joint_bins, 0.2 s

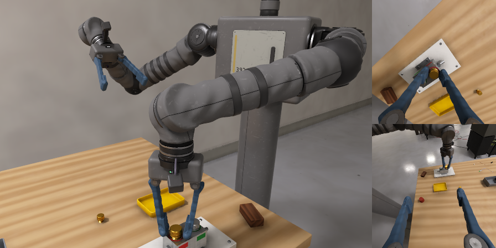R joints 16 54 15 118 -108 115 -75, 426 -290 298, 22 78 -58, 97 -26 1, 124. L joints 89 10 -107 56 -107 90 -137, 658 75 75, 0 0 -100, 43 -90 0, 31. Camera 1063 367 466, -79 -53 -32, -56 83 2

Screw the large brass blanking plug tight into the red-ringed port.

128 128 128 128 128 128 128 255 126 129 132 128 123 131 213 64
